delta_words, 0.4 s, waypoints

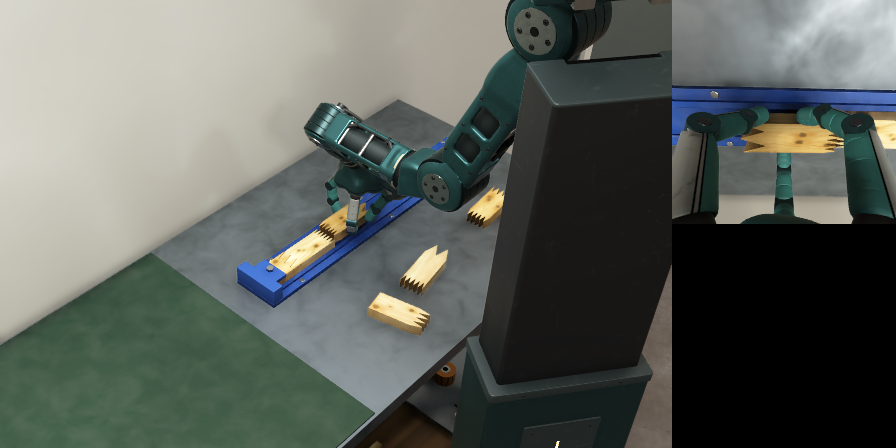R 66 1160 1395, -4 100 5, -94 -3 -33, 47, tips 0 -27 149, 21 12 149, -37 21 153. Base. Camera 1193, 2 64 77, 100 -3 0

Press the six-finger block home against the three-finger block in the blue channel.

R left 5 down 9 near 6 tipaway 0 close 15t500503499i496498498m521488494 B500500500
